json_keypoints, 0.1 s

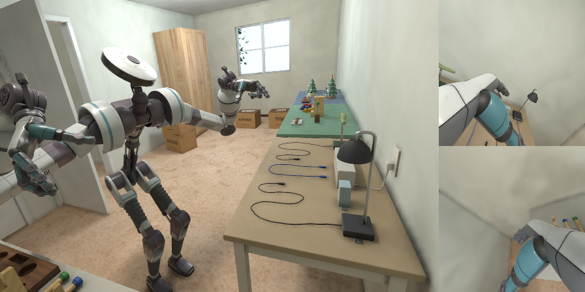R 552 -472 428, 75 46 -48, 27 -87 -41, 119, tips 21 -14 152, 30 130 154, 6 130 155. L 577 322 423, 52 -71 -47, -83 -55 -8, 85, tips 21 14 152, 22 -129 153, 9 -54 93. Base. Camera 1152 -624 609, -61 71 -35, 78 62 -11
{"right": {"points": [462.3, -528.2, 485.3, 532.8, -412.2, 457.1, 571.1, -532.7, 399.4], "thumb": [21.3, -13.6, 151.9], "index": [29.9, 129.6, 153.6], "middle": [5.7, 130.2, 154.5]}, "left": {"points": [515.0, 408.1, 479.9, 533.4, 293.7, 419.0, 620.8, 351.2, 427.7], "thumb": [21.4, 13.8, 151.8], "index": [21.7, -129.0, 152.6], "middle": [8.8, -53.9, 93.3]}, "base": [0.0, 0.0, 0.000]}

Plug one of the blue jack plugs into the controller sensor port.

{"left": {"points": [527.3, 433.0, 471.8, 562.9, 323.2, 414.3, 636.0, 382.2, 424.4], "thumb": [21.4, 8.2, 152.9], "index": [21.7, -115.5, 154.3], "middle": [8.9, -53.9, 93.1]}, "base": [-0.1, -0.1, 0.000]}
